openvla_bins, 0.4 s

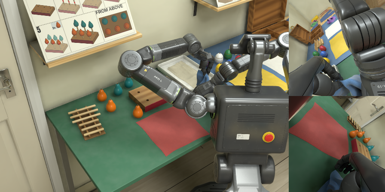R 285 44 1637, -4 68 73, -97 16 -20, 54, tips 15 12 124, 21 81 126, 4 81 125, -13 82 121, -27 84 109. L 305 -115 1637, 0 78 62, -82 36 -45, 0, tips 15 -41 124, 23 -51 126, 7 -49 125, -12 -47 121, -28 -49 110. Base. Camera 1083, 0 -78 -62

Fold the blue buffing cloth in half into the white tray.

127 127 133 128 131 127 144 128 128 128 128 128 128 128 128 128 128 128 128 128 128 128 128 128 128 128 128 128 0 128 128 128 128 128 128 128 128 128 128 128 128 128 128 128 128 128 128
